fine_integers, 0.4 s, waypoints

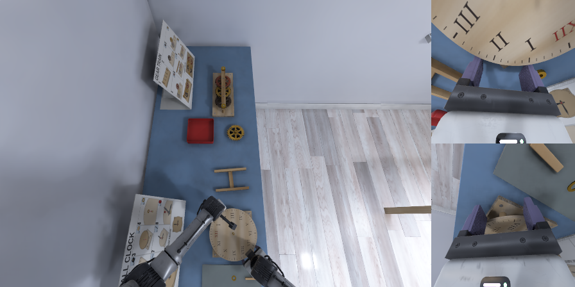R 44 -162 35, 7 6 -100, -65 76 -1, 71. L 229 0 35, -7 -6 -100, -65 76 0, 71. Base. Head 0 69. Camera 216 0 984, 36 0 -93, 0 -100 0
4407,-16218,3518,-10660,28619,403,7133,22919,-48,3530,10628,-28632,519,7058,0,0,0,9,12016

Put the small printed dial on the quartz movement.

4394,-16180,3547,-10693,28465,486,7076,22935,-154,3553,10650,-28485,624,7000,-20,-3,0,13,12013
